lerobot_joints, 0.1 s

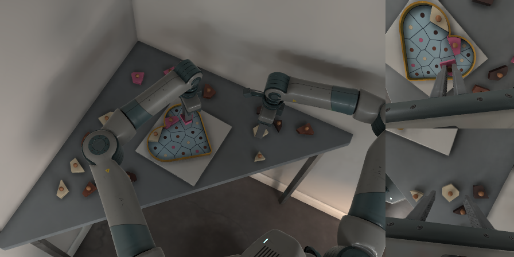R joints 101 38 -102 102 -83 83 2, 612 -195 59, 0 0 -100, 87 -49 0, 74. L joints 91 18 -86 78 90 -95 -18, 690 66 74, 0 0 -100, 98 21 0, 13. Torso joints 601. Base. Camera 7 197 1374, 43 -10 -90, -17 -98 2
{"right_j1.pos": 101.0, "right_j2.pos": 37.8, "right_j3.pos": -102.2, "right_j4.pos": 101.5, "right_j5.pos": -82.7, "right_j6.pos": 82.8, "right_j7.pos": 1.8, "right_grip.pos": 58, "left_j1.pos": 91.1, "left_j2.pos": 17.9, "left_j3.pos": -85.5, "left_j4.pos": 77.6, "left_j5.pos": 89.9, "left_j6.pos": -94.7, "left_j7.pos": -18.1, "left_grip.pos": 10, "t1.pos": 600.9, "forward.pos": 0.0, "left.pos": 0.0, "turn_left.pos": 0.0}

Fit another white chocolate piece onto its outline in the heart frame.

{"right_j1.pos": 100.4, "right_j2.pos": 37.8, "right_j3.pos": -102.4, "right_j4.pos": 101.3, "right_j5.pos": -83.2, "right_j6.pos": 82.3, "right_j7.pos": 1.6, "right_grip.pos": 27, "left_j1.pos": 90.6, "left_j2.pos": 18.1, "left_j3.pos": -85.7, "left_j4.pos": 78.0, "left_j5.pos": 89.5, "left_j6.pos": -94.2, "left_j7.pos": -17.9, "left_grip.pos": 7, "t1.pos": 600.8, "forward.pos": 0.0, "left.pos": 0.1, "turn_left.pos": 0.0}
